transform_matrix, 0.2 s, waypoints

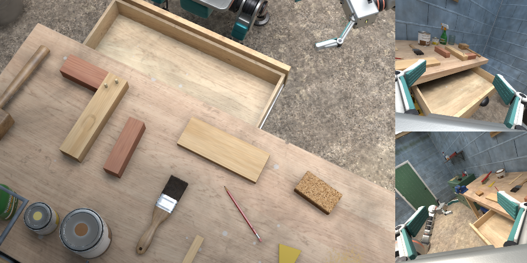R 438 11 1295, 41 91 -7, 87 -41 -28, 144. L 474 491 1061, 70 -71 -7, -71 -70 2, 141. Camera 1276 633 2305, -30 -19 -93, -47 88 -2
right matrix: 0.286 0.868 0.406 0.438 -0.055 -0.409 0.911 0.011 0.957 -0.283 -0.070 1.295; gripper: 0.144
left matrix: 0.067 -0.711 0.700 0.474 -0.035 -0.703 -0.711 0.491 0.997 0.024 -0.072 1.061; gripper: 0.141

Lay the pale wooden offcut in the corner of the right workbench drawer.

right matrix: 0.286 0.868 0.407 0.438 -0.055 -0.409 0.911 0.011 0.957 -0.283 -0.070 1.295
left matrix: 0.148 -0.654 0.742 0.508 0.039 -0.745 -0.665 0.494 0.988 0.128 -0.085 1.053
